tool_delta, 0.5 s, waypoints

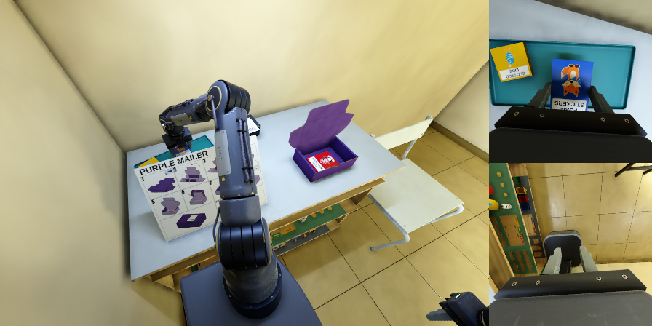R 454 578 -12, 0 100 0, 41 0 -91, 36. L -296 653 621, -14 97 20, 85 1 53, 73. Base. Head 66 50. Camera 741, 0 77 64, 100 0 0

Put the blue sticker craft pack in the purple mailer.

R500500500500500500500 L465646374489499540495 B500500500 E499500
